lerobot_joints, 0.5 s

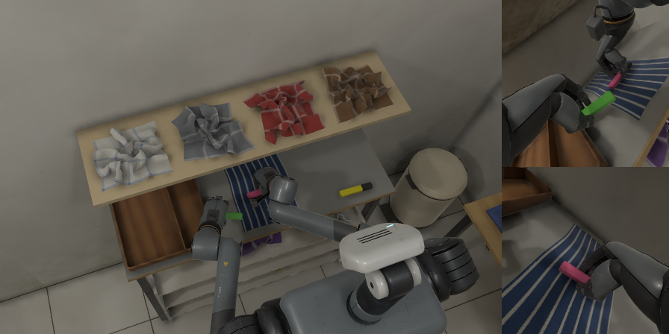R joints 22 13 -48 79 -6 -61 58, 580 -28 24, -1 0 -100, 100 1 -1, 19, tips 17 29 123, 25 64 124, 6 65 124, -14 66 121. L joints -10 17 -23 110 15 -39 -2, 522 131 74, 28 -15 -95, -86 41 -32, 19, tips 17 -30 123, 25 -65 124, 6 -65 124, -14 -65 121. Torso joints 707. Base. Camera -73 291 1501, 44 -19 -88, -34 -94 3
{"right_j1.pos": 22.0, "right_j2.pos": 12.6, "right_j3.pos": -48.0, "right_j4.pos": 78.7, "right_j5.pos": -5.6, "right_j6.pos": -61.2, "right_j7.pos": 57.6, "right_grip.pos": 20, "right_thumb_x.pos": 17.2, "right_thumb_y.pos": 29.3, "right_thumb_z.pos": 122.9, "right_index_x.pos": 25.1, "right_index_y.pos": 64.0, "right_index_z.pos": 124.4, "right_middle_x.pos": 5.6, "right_middle_y.pos": 65.3, "right_middle_z.pos": 123.9, "right_ring_x.pos": -14.2, "right_ring_y.pos": 65.7, "right_ring_z.pos": 121.2, "left_j1.pos": -9.6, "left_j2.pos": 17.3, "left_j3.pos": -23.1, "left_j4.pos": 110.1, "left_j5.pos": 14.8, "left_j6.pos": -38.7, "left_j7.pos": -2.0, "left_grip.pos": 20, "left_thumb_x.pos": 17.1, "left_thumb_y.pos": -29.6, "left_thumb_z.pos": 123.3, "left_index_x.pos": 25.1, "left_index_y.pos": -64.6, "left_index_z.pos": 124.2, "left_middle_x.pos": 5.6, "left_middle_y.pos": -65.1, "left_middle_z.pos": 124.4, "left_ring_x.pos": -14.1, "left_ring_y.pos": -64.6, "left_ring_z.pos": 121.3, "t1.pos": 706.5, "forward.pos": 0.0, "left.pos": 0.0, "turn_left.pos": 0.0}

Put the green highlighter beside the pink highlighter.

{"right_j1.pos": 22.0, "right_j2.pos": 12.2, "right_j3.pos": -48.2, "right_j4.pos": 77.6, "right_j5.pos": -6.0, "right_j6.pos": -60.2, "right_j7.pos": 58.0, "right_grip.pos": 4, "right_thumb_x.pos": 18.2, "right_thumb_y.pos": 37.5, "right_thumb_z.pos": 120.9, "right_index_x.pos": 25.1, "right_index_y.pos": 57.8, "right_index_z.pos": 122.6, "right_middle_x.pos": 5.6, "right_middle_y.pos": 63.6, "right_middle_z.pos": 123.2, "right_ring_x.pos": -14.3, "right_ring_y.pos": 64.7, "right_ring_z.pos": 121.0, "left_j1.pos": -9.7, "left_j2.pos": 16.9, "left_j3.pos": -23.1, "left_j4.pos": 110.0, "left_j5.pos": 14.2, "left_j6.pos": -38.9, "left_j7.pos": -1.8, "left_grip.pos": 4, "left_thumb_x.pos": 17.4, "left_thumb_y.pos": -38.6, "left_thumb_z.pos": 121.2, "left_index_x.pos": 25.1, "left_index_y.pos": -59.0, "left_index_z.pos": 122.6, "left_middle_x.pos": 5.6, "left_middle_y.pos": -62.5, "left_middle_z.pos": 123.1, "left_ring_x.pos": -14.1, "left_ring_y.pos": -63.2, "left_ring_z.pos": 120.9, "t1.pos": 706.5, "forward.pos": 0.0, "left.pos": 0.0, "turn_left.pos": 0.0}
